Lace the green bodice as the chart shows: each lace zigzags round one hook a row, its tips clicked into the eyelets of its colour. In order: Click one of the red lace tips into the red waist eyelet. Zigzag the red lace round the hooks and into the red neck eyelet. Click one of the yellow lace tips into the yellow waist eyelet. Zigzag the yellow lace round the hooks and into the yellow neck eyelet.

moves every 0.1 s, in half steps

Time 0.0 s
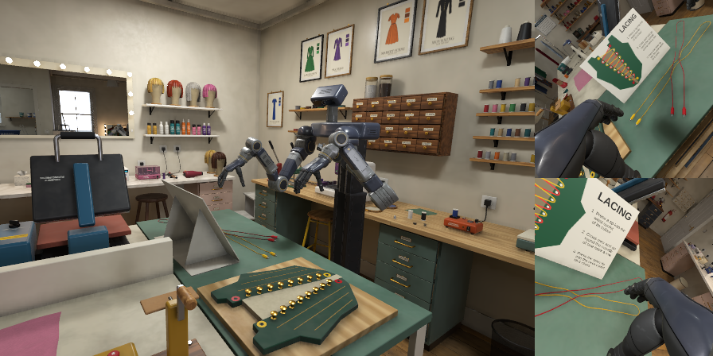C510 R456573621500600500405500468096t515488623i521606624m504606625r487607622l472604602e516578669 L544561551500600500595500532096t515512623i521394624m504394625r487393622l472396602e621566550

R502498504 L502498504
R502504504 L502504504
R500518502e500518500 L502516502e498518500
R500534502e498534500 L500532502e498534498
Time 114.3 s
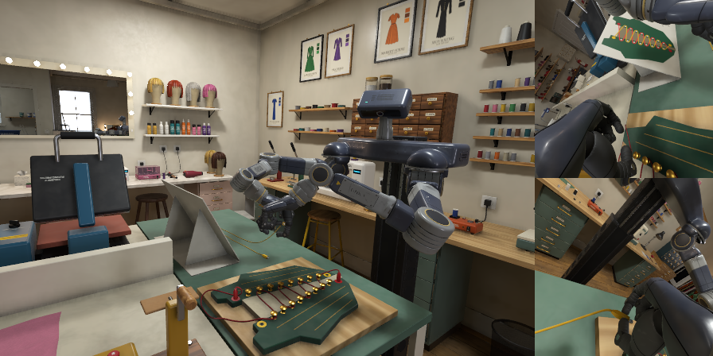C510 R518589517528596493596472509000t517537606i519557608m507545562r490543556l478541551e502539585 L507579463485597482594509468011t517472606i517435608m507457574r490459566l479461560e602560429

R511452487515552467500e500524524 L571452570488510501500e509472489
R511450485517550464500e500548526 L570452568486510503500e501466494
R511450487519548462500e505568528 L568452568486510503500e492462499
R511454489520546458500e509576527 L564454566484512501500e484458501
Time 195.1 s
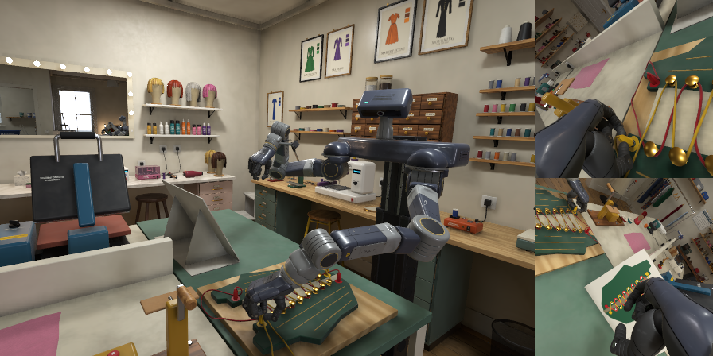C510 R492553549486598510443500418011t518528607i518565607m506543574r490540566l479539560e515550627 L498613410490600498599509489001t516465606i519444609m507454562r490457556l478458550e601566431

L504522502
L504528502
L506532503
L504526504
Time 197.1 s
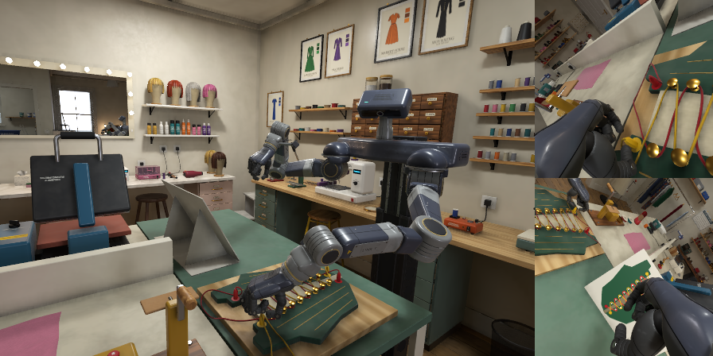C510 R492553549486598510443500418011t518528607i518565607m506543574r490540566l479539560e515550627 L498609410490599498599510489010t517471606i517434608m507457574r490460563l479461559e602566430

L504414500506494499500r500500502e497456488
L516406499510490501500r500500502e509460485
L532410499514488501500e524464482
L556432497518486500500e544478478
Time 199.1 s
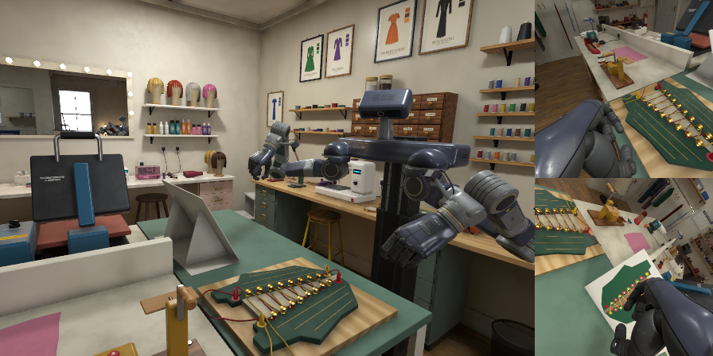C510 R492553549486598510443500418011t518528607i518565607m506543574r490540566l479539560e515550627 L573571410478586545590500543010t517471606i517435608m507457574r490460566l479461559e666565432

hold
hold
hold
hold
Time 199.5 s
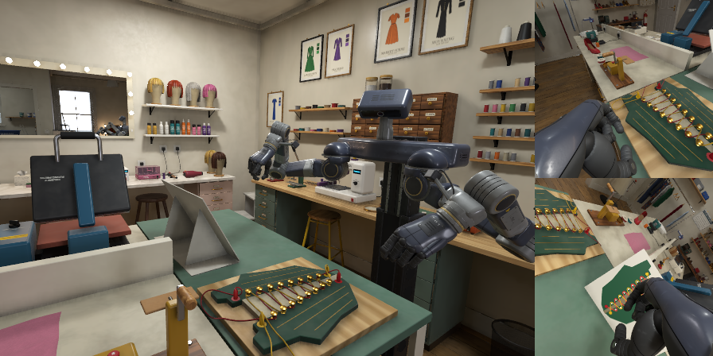C510 R492553549486598510443500418011t518528607i518565607m506543574r490540566l479539560e515550627 L573571409478586545590500543010t517471606i517435608m507457574r490460566l479461559e666565432

hold
hold
hold
hold
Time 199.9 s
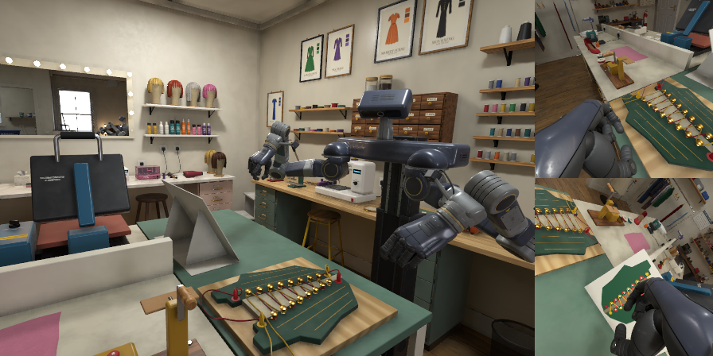C510 R492553549486598510443500418011t518528607i518565607m506543574r490540566l479539560e515550627 L573571409478586545590500543010t517471606i517435608m507457574r490460566l479461559e666565432

done
